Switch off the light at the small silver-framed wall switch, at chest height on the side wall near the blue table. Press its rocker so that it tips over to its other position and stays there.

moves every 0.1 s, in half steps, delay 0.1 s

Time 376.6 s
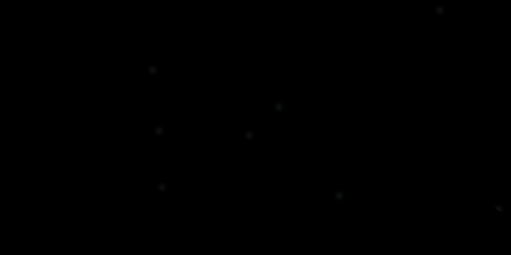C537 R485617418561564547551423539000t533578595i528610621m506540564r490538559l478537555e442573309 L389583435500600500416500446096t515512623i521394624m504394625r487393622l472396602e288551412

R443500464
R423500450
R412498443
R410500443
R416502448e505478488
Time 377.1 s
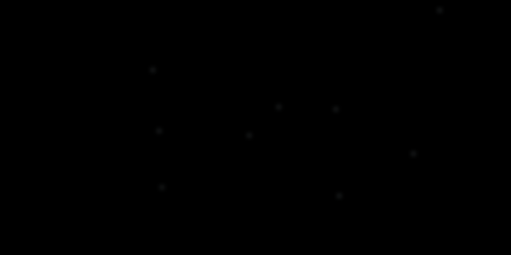C537 R470617408561564547551423539000t533578595i528610621m506540564r490538559l478537555e444566305 L389583435500600500416500446096t515512623i521394624m504394625r487393622l472396602e288551412

R429502455e505490492
R450502466e504496494
R468502478e502500498
R485500489
hold
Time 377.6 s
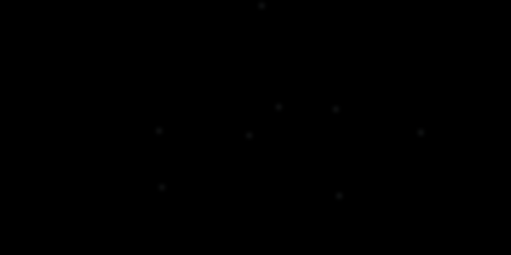C537 R454617398561564547551423539000t533578595i528610621m506540564r490538559l478537555e445562303 L389583435500600500416500446096t515512623i521394624m504394625r487393622l472396602e288551412

hold
hold
hold
hold
hold
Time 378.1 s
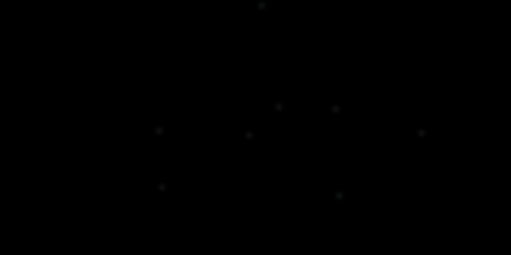C537 R454617397561564547551423539000t533578595i528610621m506540564r490538559l478537555e445562303 L389583435500600500416500446096t515512623i521394624m504394625r487393622l472396602e288551412

hold
hold
hold
hold
hold
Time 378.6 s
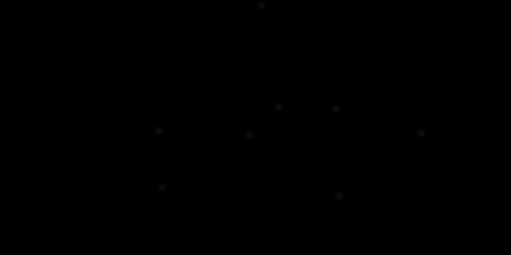C537 R454617397561564547551423539000t533578595i528610621m506540564r490538559l478537555e445562303 L389583435500600500416500446096t515512623i521394624m504394625r487393622l472396602e288551412

done
